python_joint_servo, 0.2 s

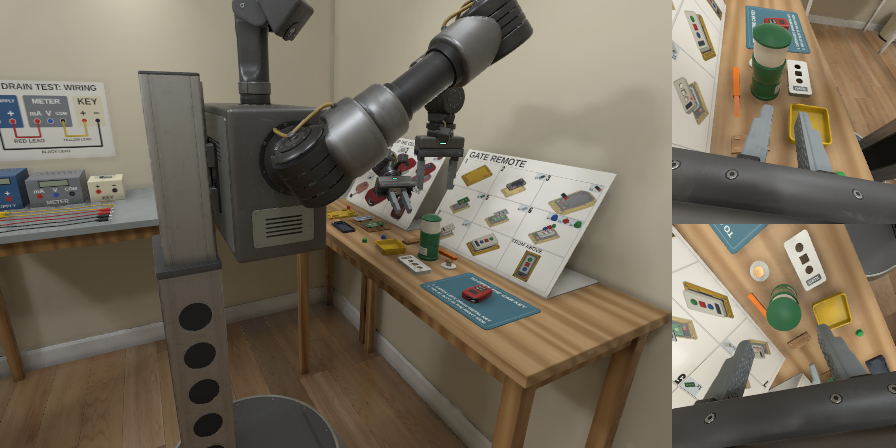R joints 126 8 -109 100 -71 33 113, 487 -65 202, 0 0 -100, -93 37 0, 66. L joints 89 40 -99 104 -30 33 -117, 487 61 103, -21 -84 -50, -97 25 0, 24. Torso joints 622. Base. Camera -163 -807 412, 42 85 -32, 90 -44 2
right.servo_j([2.205, 0.145, -1.900, 1.744, -1.234, 0.578, 1.968])
right.gripper.move(0.066)
left.servo_j([1.550, 0.706, -1.730, 1.812, -0.515, 0.572, -2.037])
left.gripper.move(0.024)
torso.move(0.622)
base.move(0.000, 0.000, 0.000)

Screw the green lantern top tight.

finish()
